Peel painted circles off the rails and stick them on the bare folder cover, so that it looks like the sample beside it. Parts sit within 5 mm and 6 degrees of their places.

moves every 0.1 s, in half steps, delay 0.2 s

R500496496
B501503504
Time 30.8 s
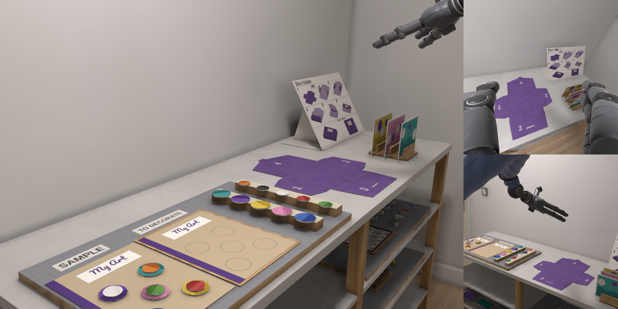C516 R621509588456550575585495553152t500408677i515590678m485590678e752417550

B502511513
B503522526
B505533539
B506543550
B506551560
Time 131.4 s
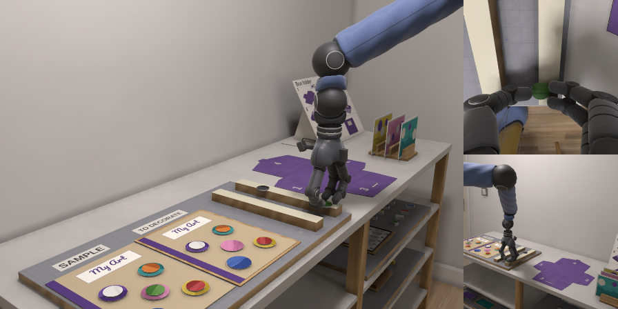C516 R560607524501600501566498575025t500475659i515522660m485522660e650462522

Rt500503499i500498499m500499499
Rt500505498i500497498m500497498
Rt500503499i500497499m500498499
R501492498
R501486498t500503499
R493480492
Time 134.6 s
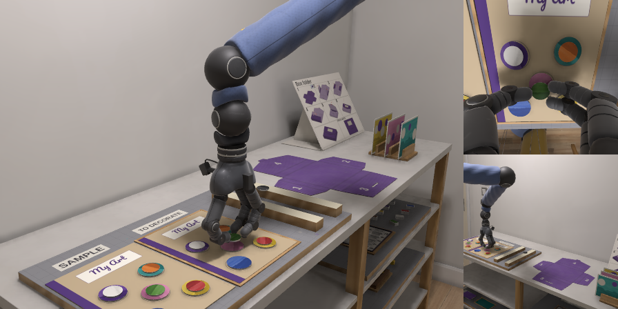C516 R501608478501600501566498575024t500474659i515521660m485521660e581465518

R503510499
R503506499
hold
hold
R501496498
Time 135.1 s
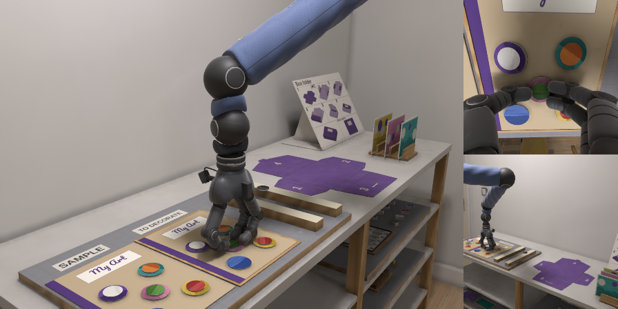C516 R500612478501600501566498575024t500474658i515521660m485521660e580466518

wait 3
Rt500503499i500498499m500498499
Rt500501500i500499500m500499500
Rt500499500i500501500m500501500
Rt500497500i500503500m500503500
hold
Rt500499500i500504500m500504500
Rt500501500i500502500
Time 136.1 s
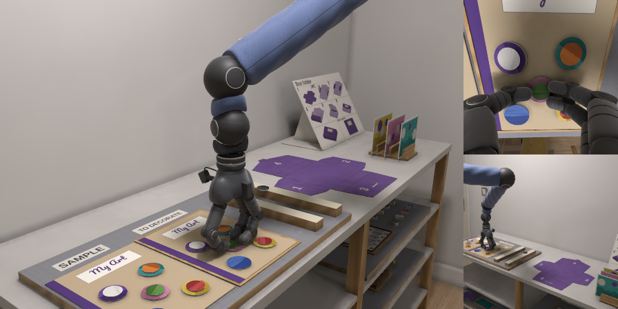C516 R500612478501600501566498575026t500473659i515522661m485522660e580466518

hold
R503494499
R505484503504500497500
R511478508507500495500
R519484519512500490500
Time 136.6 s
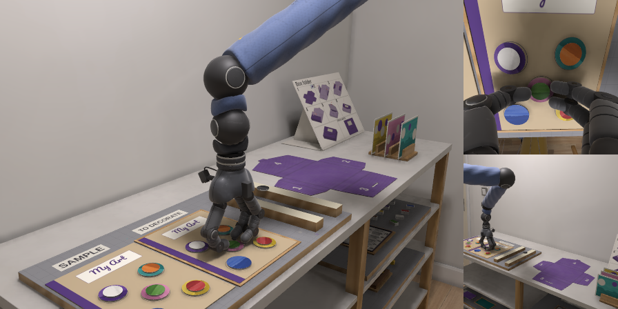C516 R500612479501600501566498575030t500473659i515525661m485525661e580466518

R524496522513500489500
R516508513
R505512503
R501510498
hold
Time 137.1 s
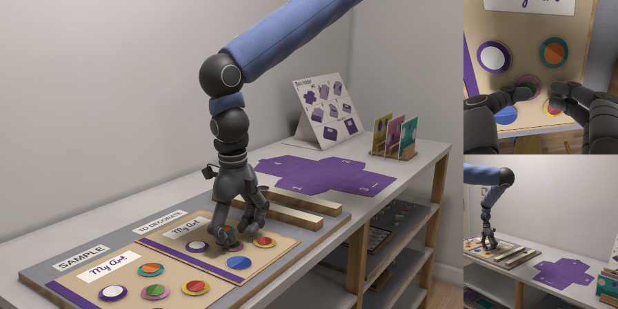C516 R504611483508599509565488575030t500473658i515525661m485525661e577466517

R503504499
Rt500499502
Rt500498503
hold
R503500499t500490504i500507500m500507500
R503492499t500483508i500515508m500515508
R504482497505500503500t500472517i500516515m500516515
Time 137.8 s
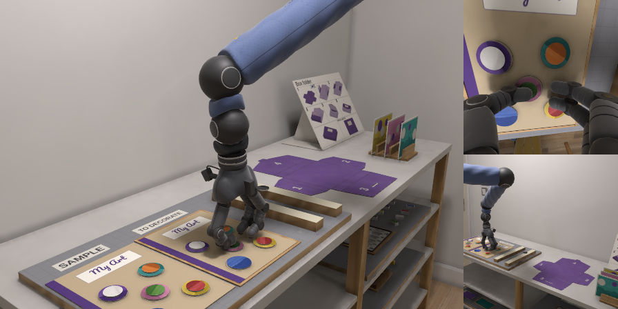C516 R504611483507599508565489575029t500474657i515525661m485525661e577466517

R504466493512498516500t500461517i500521514m500521514
R506456489518498526500t500456512i500525509m500525509
R509448484521498529500t500452502i500525504m500525504
R508438481522498530500t500473499i500528502m500528502
R510436478521498532500t500485501i500527501m500527501
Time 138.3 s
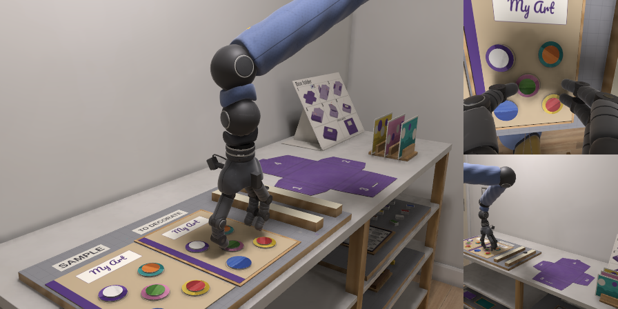C516 R505605483497599515566490575093t500436676i515552677m485552677e585465519

R511438474520498531500t500498503i500518501m500518501
R513438471520498531500t500501502i500510499m500510499
R513444468520498531500t500501500i500505499m500505499e525496504
R512454470520498531500t500499499i500503499m500503499
R508464472520498531500
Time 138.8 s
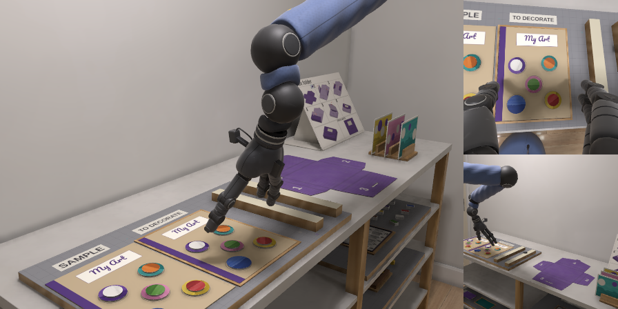C516 R506589478471590532567495574152t500409677i515587679m485587679e597463522

R508476477520498531500
R509484484518500526500t500499500
R507490490512500516500
R504494493
hold
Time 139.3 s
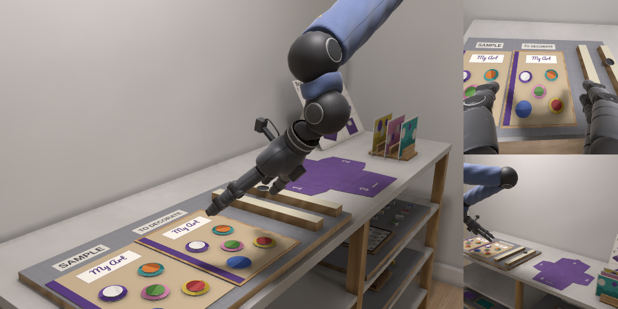C516 R507581473449573546567500574152t500408676i515590678m485590678e597465522

hold
hold
hold
R500494491
R501494489
hold
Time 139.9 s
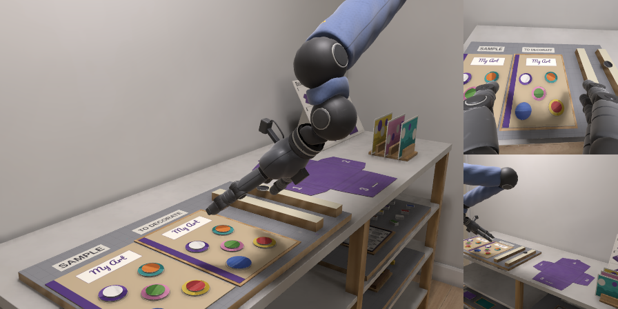C516 R508581473447570547567500575152t500408676i515590678m485590678e597465522

hold
hold
hold
hold
hold
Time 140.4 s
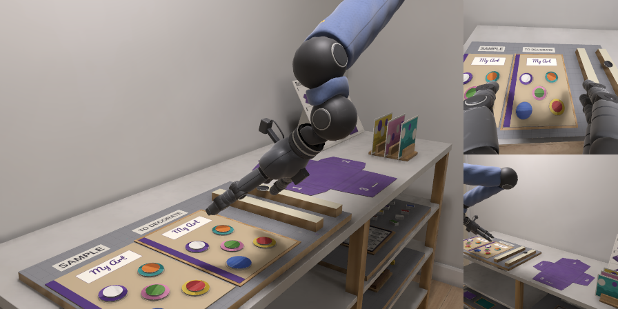C516 R508581472447570547567500575152t500408676i515590678m485590678e596465522

hold
hold
hold
hold
hold
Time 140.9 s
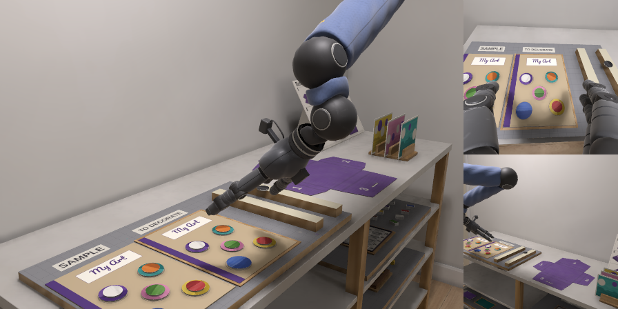C516 R508581472447570547567500575152t500408676i515590678m485590678e596465522

done
